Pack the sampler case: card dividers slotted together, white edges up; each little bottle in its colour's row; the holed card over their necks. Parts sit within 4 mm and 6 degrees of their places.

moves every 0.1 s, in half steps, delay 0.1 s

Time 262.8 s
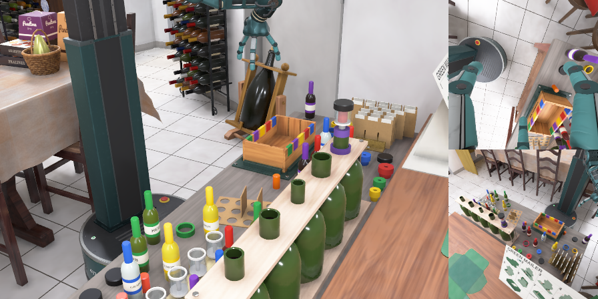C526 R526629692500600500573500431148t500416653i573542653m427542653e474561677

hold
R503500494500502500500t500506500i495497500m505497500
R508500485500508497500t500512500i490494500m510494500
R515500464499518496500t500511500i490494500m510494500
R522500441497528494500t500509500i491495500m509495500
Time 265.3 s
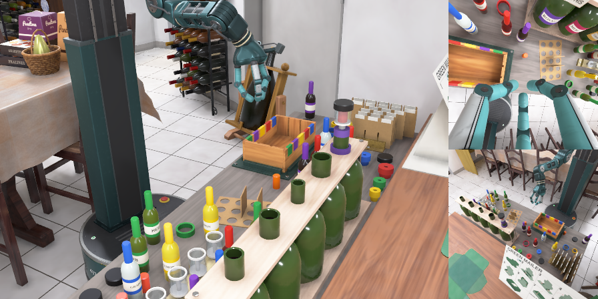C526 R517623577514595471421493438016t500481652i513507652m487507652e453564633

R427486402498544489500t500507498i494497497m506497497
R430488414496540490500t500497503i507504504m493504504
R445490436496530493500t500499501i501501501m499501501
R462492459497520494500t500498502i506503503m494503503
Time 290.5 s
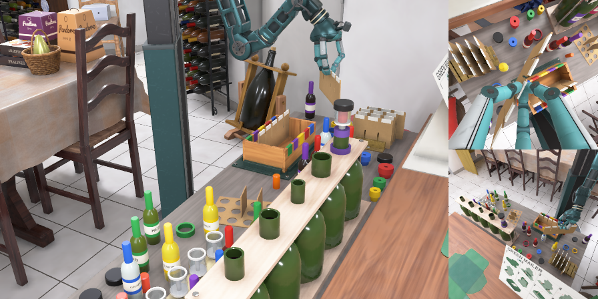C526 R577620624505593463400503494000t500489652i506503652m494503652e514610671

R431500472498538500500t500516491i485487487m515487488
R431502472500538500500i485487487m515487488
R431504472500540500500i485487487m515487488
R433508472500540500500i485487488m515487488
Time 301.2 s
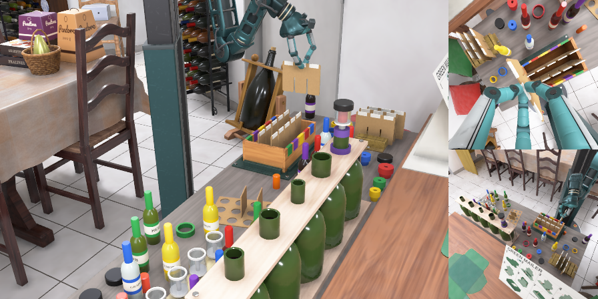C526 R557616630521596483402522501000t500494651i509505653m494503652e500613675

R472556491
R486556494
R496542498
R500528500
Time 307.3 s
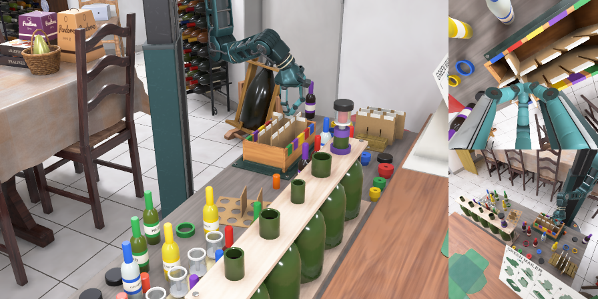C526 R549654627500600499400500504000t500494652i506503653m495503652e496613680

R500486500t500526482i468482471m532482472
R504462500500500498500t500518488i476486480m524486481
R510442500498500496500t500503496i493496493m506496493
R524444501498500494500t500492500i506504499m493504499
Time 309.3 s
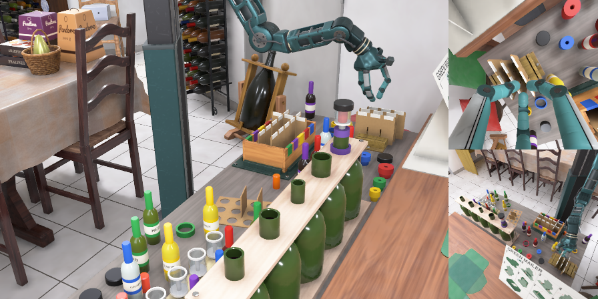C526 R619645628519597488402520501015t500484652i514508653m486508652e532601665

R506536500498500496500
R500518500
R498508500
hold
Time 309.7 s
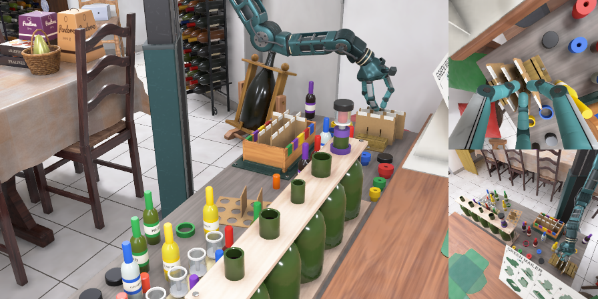C526 R622653628522597487402522500015t500484652i514508653m486508652e533601665

hold
R498510496
R498520496
R498528496
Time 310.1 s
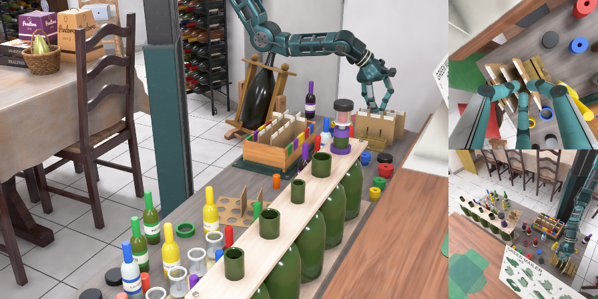C526 R621654627522597487403522500015t500484652i514508653m486508652e533601665

R498526498
R500522500
R500516500t500502500i498499500m502499500
R500510500t500504500i496497500m504498500
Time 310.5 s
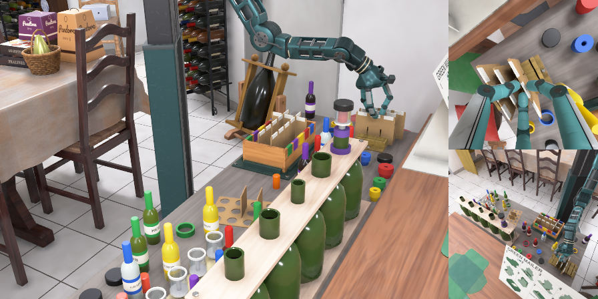C526 R621659627522597487403522501015t500484652i514508653m486508652e533601665

R500506500t500504500
Rt500504500i495497500m504497500
R500502500t500504500i497499500m504497500
Rt500499500i500500499m505497500
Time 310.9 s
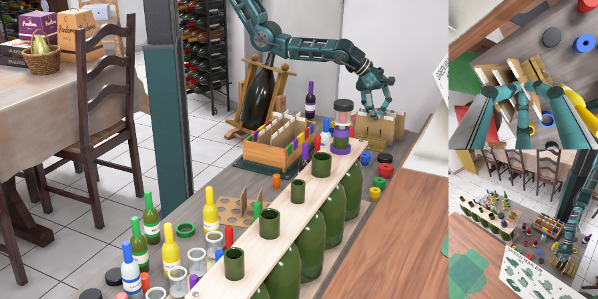C526 R621660627522597487403522500007t500489653i510506653m490506653e533601664

R500504500t500499500i500500499m506497499
Rt500506498i491495496m507496496
Rt500516492i479488487m518489486
Rt500524485i469482476m528484475
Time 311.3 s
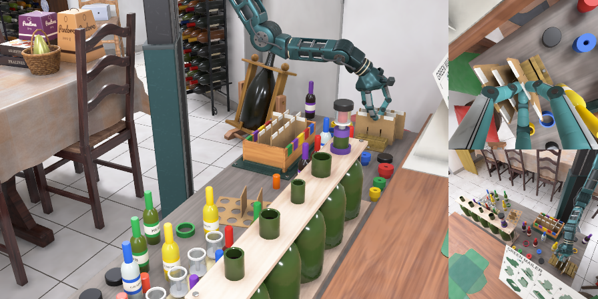C526 R621661627522597487403522501003t500491652i510506653m493504653e533601664

Rt500524484i467481472m530483472
R500496500t500522485m529483474
R500484500
R500468500
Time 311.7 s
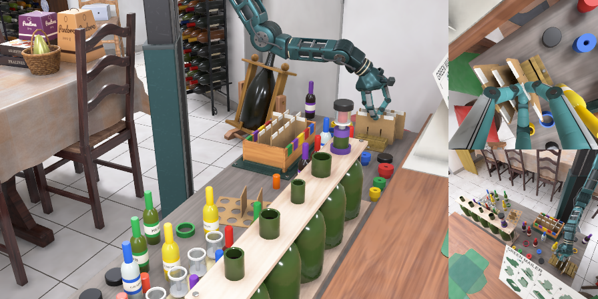C526 R621660627522597487403522500000t500493651i509505652m494503651e533601665

R500450500
R500438500
R500422500
R498408500
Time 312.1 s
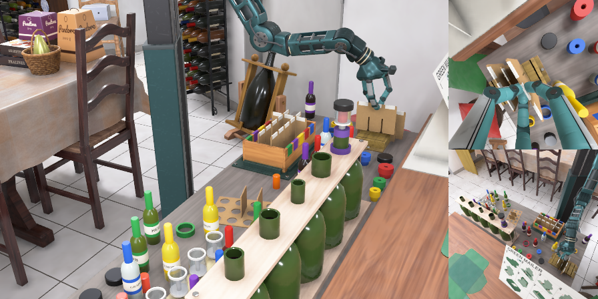C526 R621647627522597487403522500000t500493651i509505652m494503651e532601665

R490396498
R476394497
R454406494
R434426492
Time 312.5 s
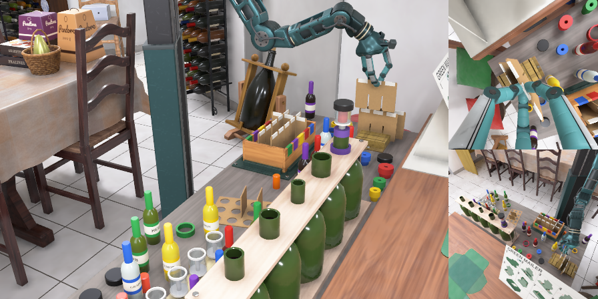C526 R618629627523596486403523500000t500493651i509505652m494503651e533600664

R412454489500500502500
R398472489
R388490488498500502500
R385498486498500502500
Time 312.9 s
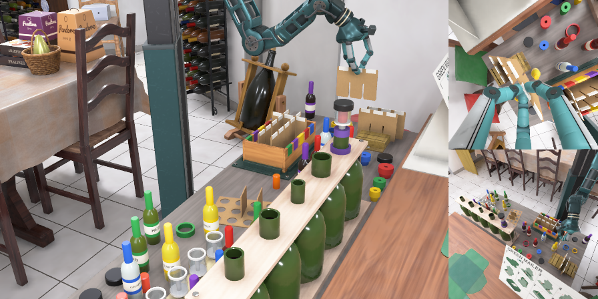C526 R600619625522596486403523500000t500493651i509505652m494503651e526604663

R383504486
R383504486498502504500
R383504486
R386504488
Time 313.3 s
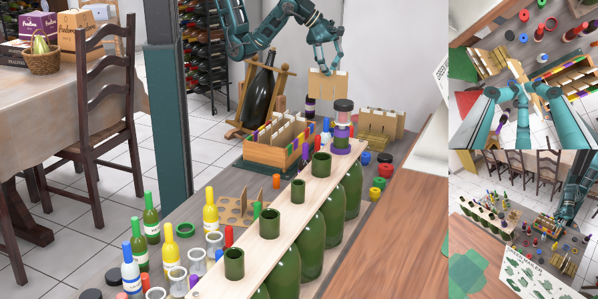C526 R576619622521596484402522501000t500493651i509505652m494503651e512609666

R386504488
R390506488498500502500
R406512487
R426522491
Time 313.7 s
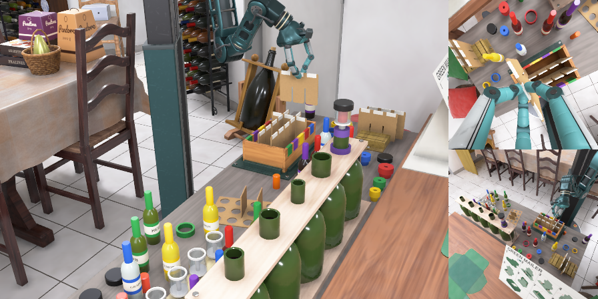C526 R553620619521596483402521501000t500493651i509505652m494503651e501612671

R452534494
R474544497
R490540498500500502500
R496528500
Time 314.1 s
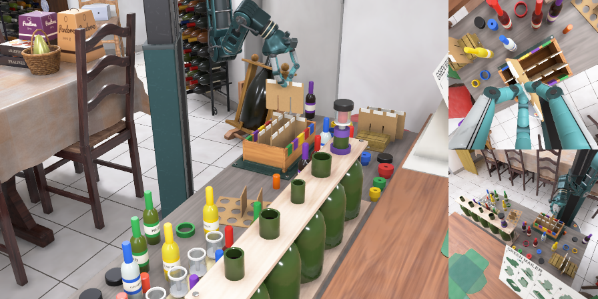C526 R544627618520596483402521501000t500493651i509505652m494503651e496613677

R500514500
hold
hold
hold
R500506500
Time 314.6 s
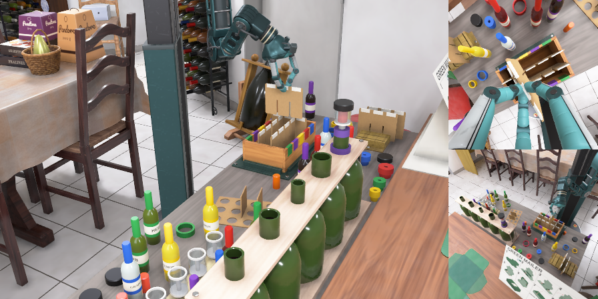C526 R544630618520596483402520501000t500493651i509505652m494503651e495614680

R500512500502502500500
R500516500
R500516500
R500518500
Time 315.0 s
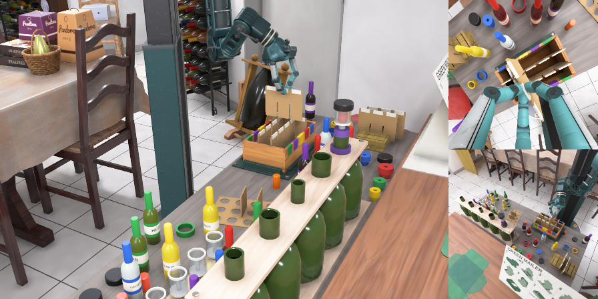C526 R544632618520597484402520502000t500493651i509505652m494503651e494614680

R500520500
R500524500
R500530500
R500538500
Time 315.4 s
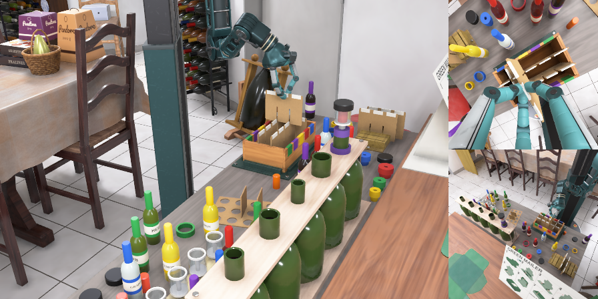C526 R544636618520597483402521502000t500494651i509505652m494503651e493614682

R500548500502500502500
R498554502502500502500
R498558502
R496558504
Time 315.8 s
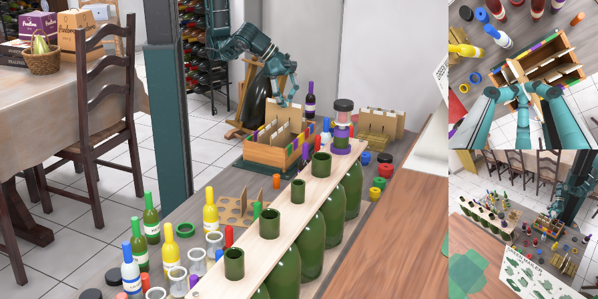C526 R544644618520597483402521502000t500494651i509505652m495503651e493614685

R496560504t500522485i468482473
R498552502
R498542500
R498526502
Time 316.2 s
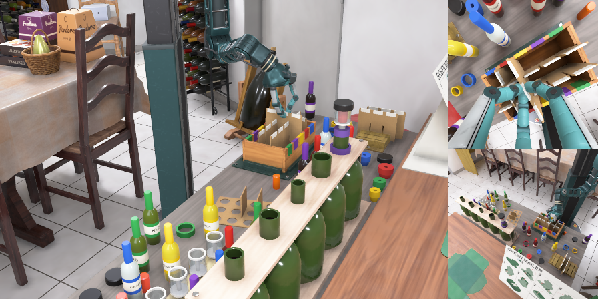C526 R544653618520597484402520502000t500494651i509505652m494503651e492614687

hold
hold
R500504500
R500500500
hold
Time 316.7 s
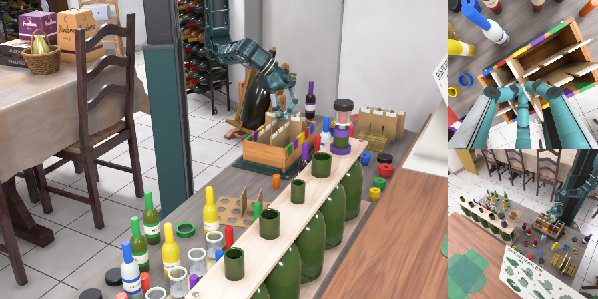C526 R544655618520597484402520502000t500494651i509505652m494503651e491614688

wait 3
Rt500517488i473484479m524486480
Rt500506496i486492491m510494492
Rt500495501i499499499m497502500
Rt500493502i502501500m494503501
Rm494503502
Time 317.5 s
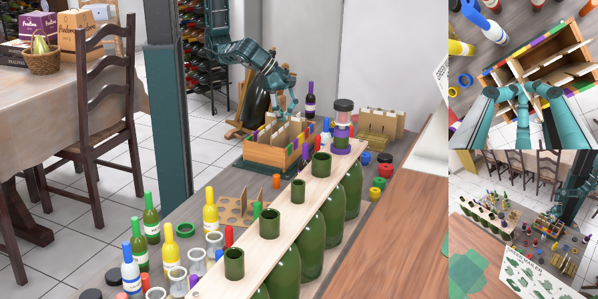C526 R544655618519597484402520502002t500492651i510506652m493504651e491614688

Rt500494502i502501500m494504502
R500492500i503502500m495503501
R500480500t500498500i502501500m498501500
R500470500t500500499m500500499
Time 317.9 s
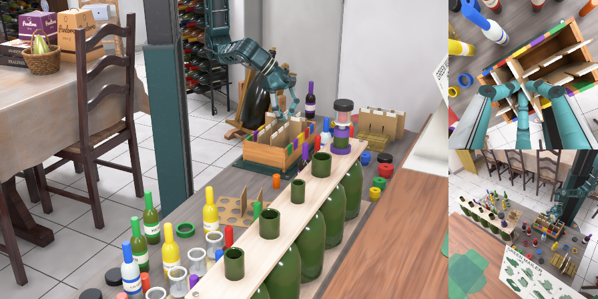C526 R544654618519597484402520502013t500485653i512507652m487508653e491614688

R500472500t500503499i499499500m502499499
R500482500506500506500t500505500i496498500m505497500
R500494498510500514500m504498500
R500500496515500518500t500504500i496498500m504498500
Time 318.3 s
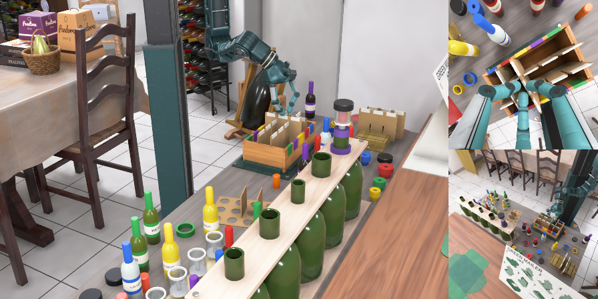C526 R544649618518597485402519502011t500487652i512507652m488507652e492614686

R502502496515500518500t500505500i496497500m505497500
R502502498517500519500t500505500i496497500
R500504498515500520500t500505500i495497500m505497500
R500508498510500514500t500504498i494497497m506497497
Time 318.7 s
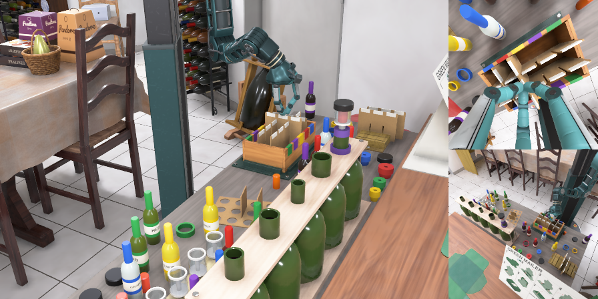C526 R544650618504600497400504503001t500492653i508504653m492504653e497613676

R500514500t500505497i493496496m507496496
R500520502t500506497
R498524502t500513494i485491491m515491491
R498526502t500522487i474485480m526485481
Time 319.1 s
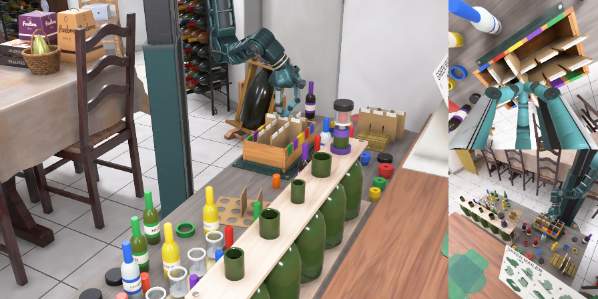C526 R543652617500600500400500504000t500493653i507504653m494504652e498613675

R498526500t500528481i467481471m532482472
R498520500
hold
hold
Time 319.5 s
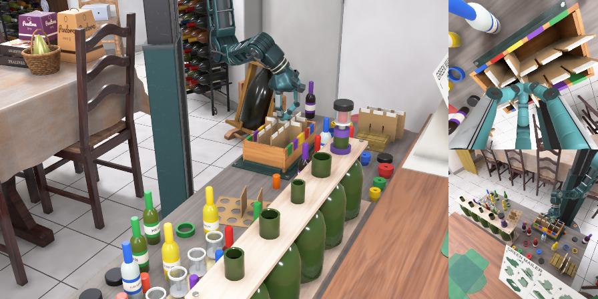C526 R543654618500600500400500504000t500494653i506503653m495503652e497613675

R500496500t500526481
R500478500t500523484i472484475m527484477
R506452500500500498500t500515489i480488483m519489484
R514438504498500496500t500500496i496498494m503498495
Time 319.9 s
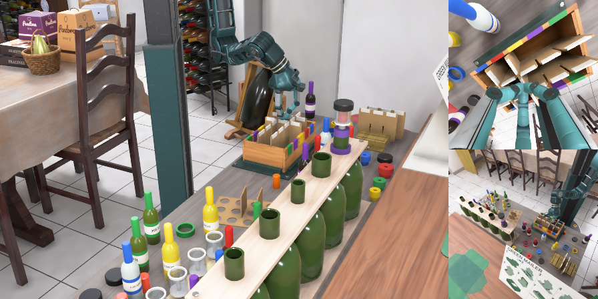C526 R543653618500600500400500504000t500494652i506503653m495503652e497613675

R534444509496500494500t500489500i509505500m491505501
R556460512496498494500t500489501i510506501m489506502
R585478517498498494500
R603494521498500494500i504502501m496503501
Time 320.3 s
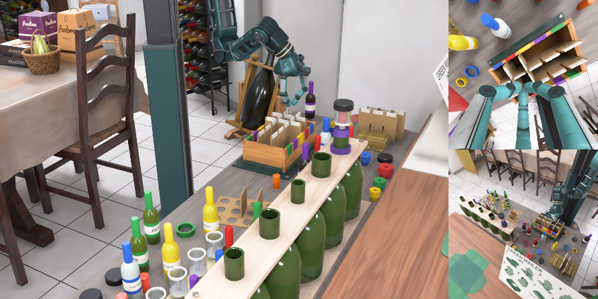C526 R550642619503600498400503503011t500485652i511507651m489507652e500612672

R613500522496500492500
R615502524494500490500t500501500m501500500
R617500526494500490500i499500500
R615500524496500490500
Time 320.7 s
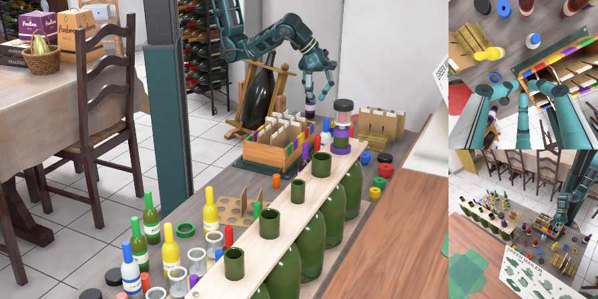C526 R572641623507600495400508503019t500482652i515509652m484509653e507611670

R615502522496500490500t500501500
R617502522496500490500m501499500
R617502524494500490500
R615502524494500490500t500501500i499499500
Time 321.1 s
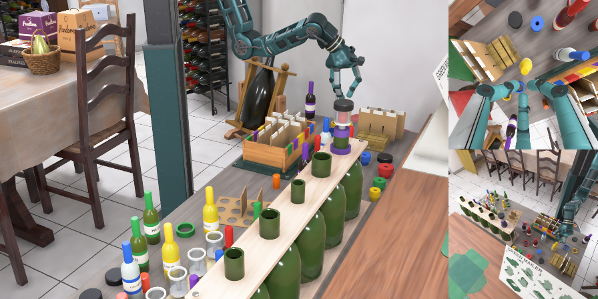C526 R596641628513599492401513502017t500483652i515509652m485509653e519608668

R607506522496500490500
R597514519496500492500
R575534513496500492500
R550550510496500494500
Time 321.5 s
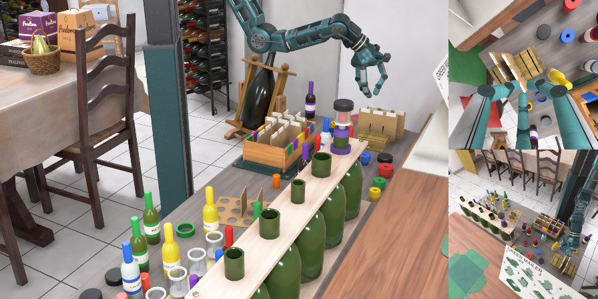C526 R618643633518598489402519502015t500484652i514508652m486508653e532602667

R524552505498500494500
R510540500
R500524498
R498508498498500498500
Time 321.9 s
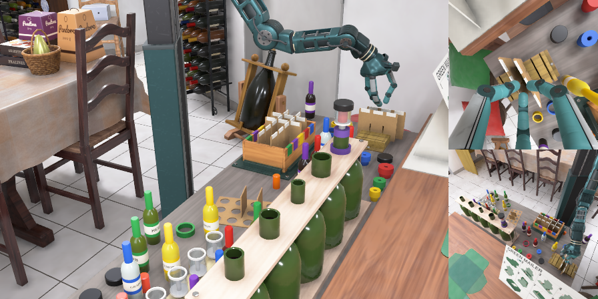C526 R626653634522597487402522501015t500484652i514508652m486508653e535600667

hold
hold
R500510500
R500522500
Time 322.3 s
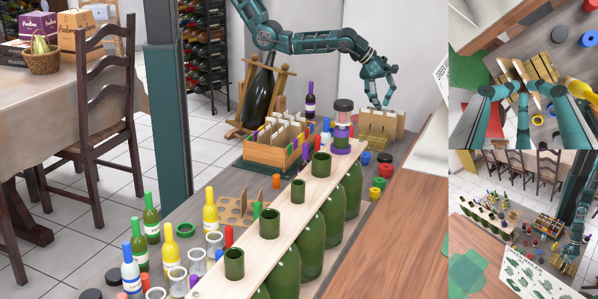C526 R625653634522597486403523501015t500484652i514508652m486508653e534601667

R500528500
R500526498500498500500
R500522500
R500516500t500502500i498499500m503498499
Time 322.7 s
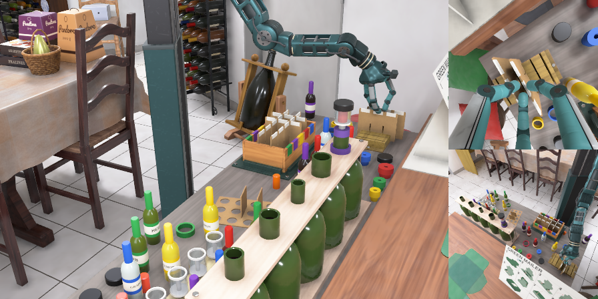C526 R625658634522597487403522501015t500484652i514508652m486508653e535601667

Rt500505500i496498500m505497499
R500504500i496498500m505497500
Rt500505500i496497500m504498500
R500504500t500505500i498499500m504498500
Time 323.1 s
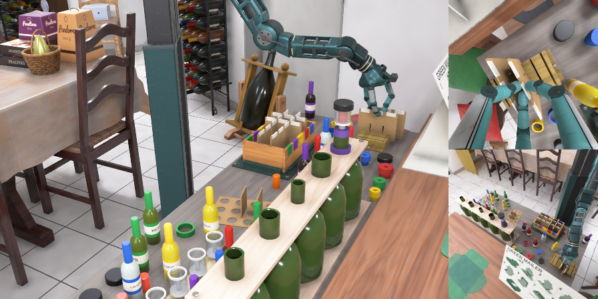C526 R625660634522597487403523500007t500489652i511506653m490506653e535600667

Rt500499500i500500499m505497500
R500504500t500499499i500500499
Rt500510494i486492492m512493492
Rt500520489i475485483m522487482
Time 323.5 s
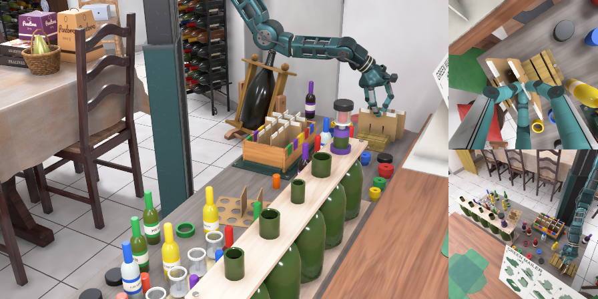C526 R625660634522597487403523500004t500489652i511506652m493504653e535600667

Rt500526484i467481474m530483472
hold
R500498500
R500484500
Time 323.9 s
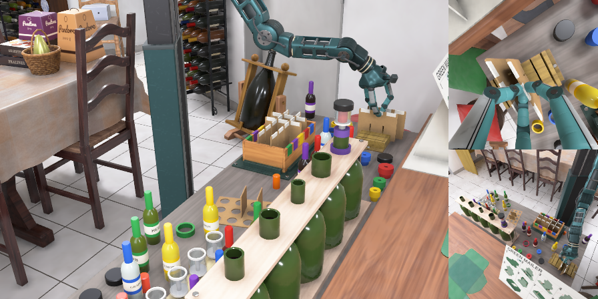C526 R625661634522597487403523500000t500494651i509505652m495503652e535600667

R500468500i469482474
R500450500
R500438500
R500420500
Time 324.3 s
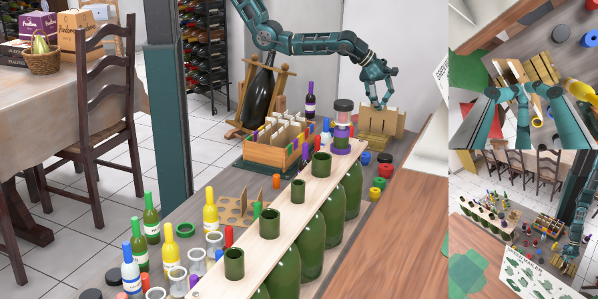C526 R625653634522597487403523500000t500494651i509505652m495503652e534601667

R498406498
R490394496
R476394493
R453410486
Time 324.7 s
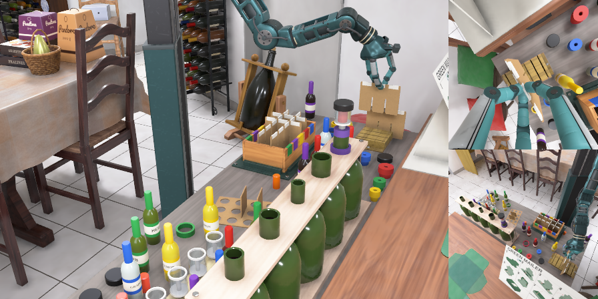C526 R624634633523596486403523500000t500494651i509505652m495503652e535600667

R433428480
R413452475500500502500
R399472471
R391490468
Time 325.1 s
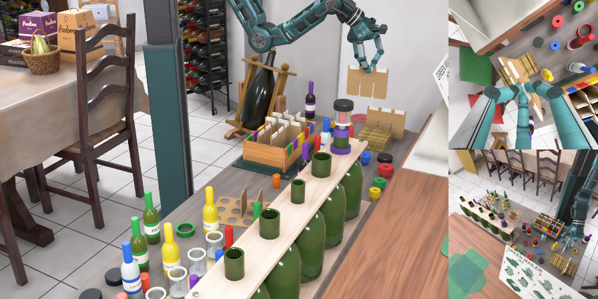C526 R607620628523596486403523500000t500494651i509505652m495503652e528603664

R389500468498500502500
R387504466
R387504468498502504500
R389502468
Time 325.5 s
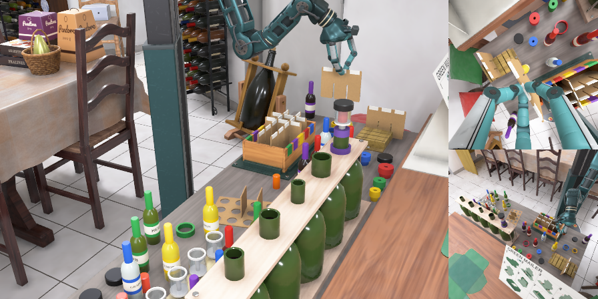C526 R587620623522596485403523500000t500494651i509505652m495503652e518607665

R389504468
R389504466498500502500
R389502466
R389502468
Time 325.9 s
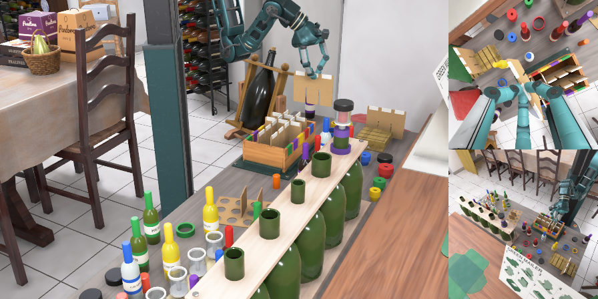C526 R564620616521596484402522501000t500494651i509505652m495503652e507611666

R393504470
R409510473498500502500
R427518478
R453534486
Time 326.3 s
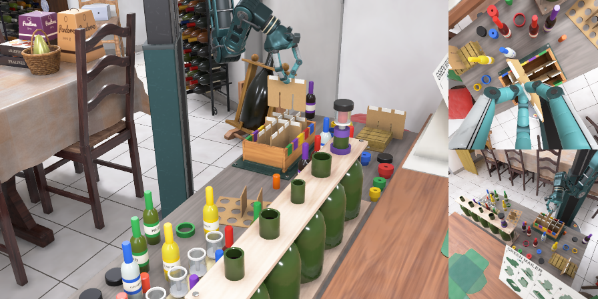C526 R542622610521596483402521500000t500494651i509505652m495503652e498612668

R476544491
R490540496
R496526500
R500514500
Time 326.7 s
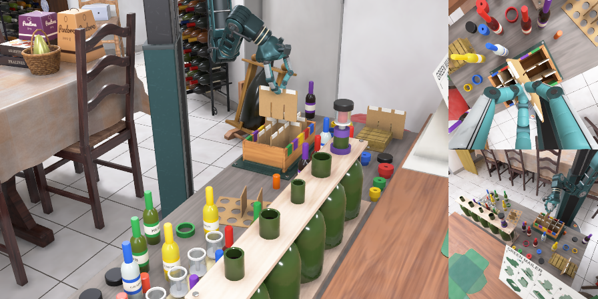C526 R538629608521596483402521500000t500494651i509505652m495503652e496613672

hold
hold
hold
R500506500502500500500
R498512500504500498500
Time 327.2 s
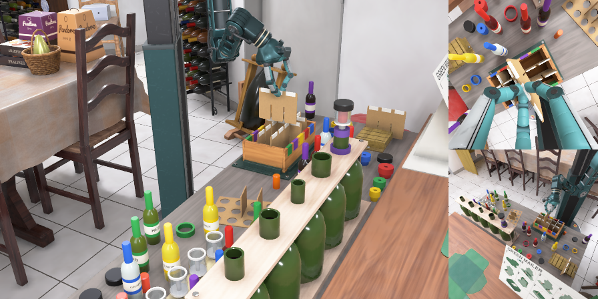C526 R538630608520596483402521500000t500494651i509505652m495503652e496613673

R498516500
R498516500502502498500
R500518500
R500520500
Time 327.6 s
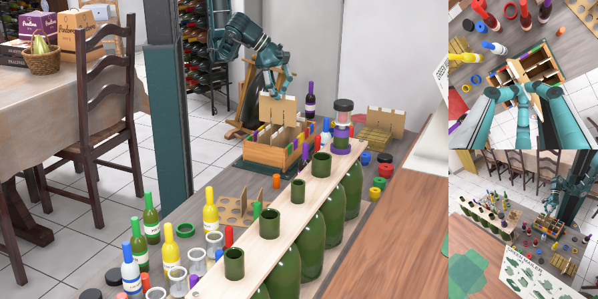C526 R538633608522596485402522502000t500494651i509505652m495503652e495613674

R500524500
R500530500
R500538500
R500548502m528484474
